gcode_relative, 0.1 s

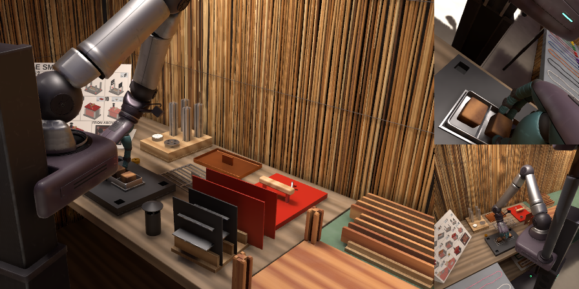R 316 42 70, 0 0 -100, -93 36 0, 31, tips 15 22 125, 24 68 126, 6 68 125, -10 42 56, -22 42 51. Base. Camera -674 -709 654, 84 38 -39, 41 -91 2

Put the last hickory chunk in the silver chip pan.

G91 G1 X0.0 Y0.0 Z0.0 A0.0 B0.0 C0.0 S44.8
M100 (thumb) -0.1 -1.3 0.0
M100 (index) -0.1 2.5 0.0
M100 (middle) 0.0 1.8 0.1
M100 (ring) 0.1 -1.6 1.6
M100 (little) -0.2 -1.2 1.4
